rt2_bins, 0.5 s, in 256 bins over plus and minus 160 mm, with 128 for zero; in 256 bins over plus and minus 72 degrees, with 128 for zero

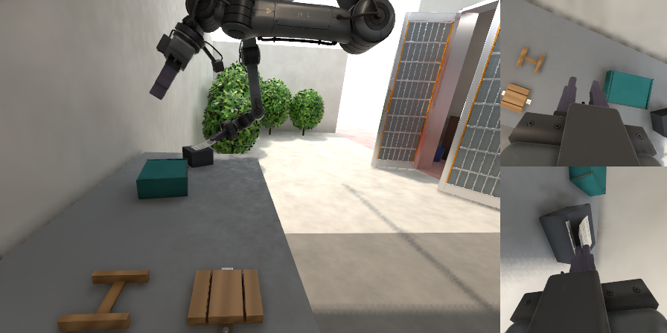R 149 -299 107, 87 26 -42, 40 12 91, 0. L 375 227 343, 53 -3 -85, -5 -100 0, 26. Base. Camera 360 835 362, -32 -89 -32, -94 33 5

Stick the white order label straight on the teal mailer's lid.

0 125 127 166 128 128 128 254 128 128 128 128 128 128 184 128 128 128
